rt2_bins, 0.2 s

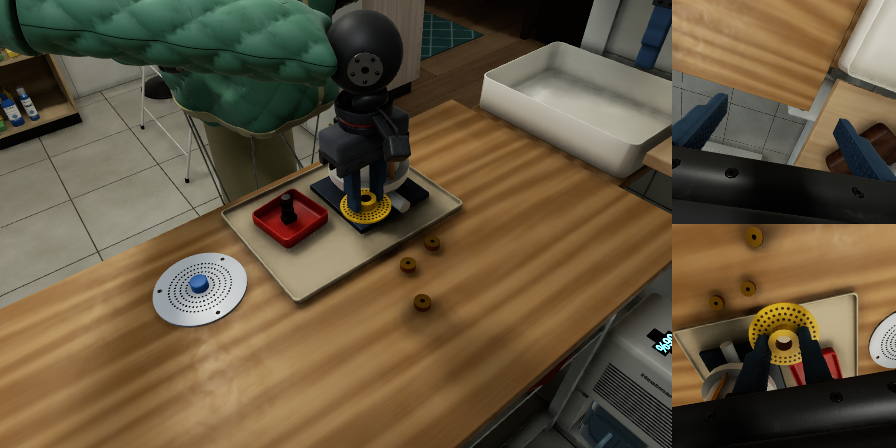R 692 -294 158, 0 1 -100, -9 -100 -1, 29. L 885 56 321, 0 0 -100, 0 100 0, 110. Camera 1071 -658 604, -56 46 -69, 67 74 -5

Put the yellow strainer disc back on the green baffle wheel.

0 102 155 150 128 128 128 209 128 128 128 128 128 128 0
